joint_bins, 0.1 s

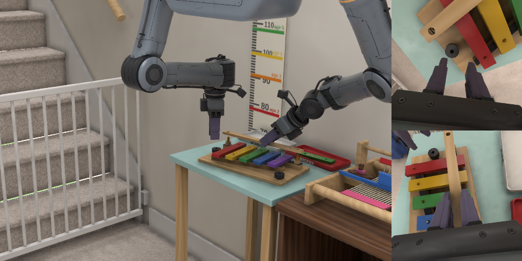R joints 32 12 -76 74 -41 -10 -160, 326 150 80, -11 72 -69, 99 15 0, 19. L joints -26 -1 -3 115 64 -87 81, 236 296 86, 0 0 -100, -61 -79 0, 34. Torso joints 589. Base. Camera -933 -908 622, 64 71 -30, 74 -67 1

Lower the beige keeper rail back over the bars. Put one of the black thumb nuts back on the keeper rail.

128 127 128 125 128 130 127 0 128 128 128 128 128 128 128 91 128 128 128 128
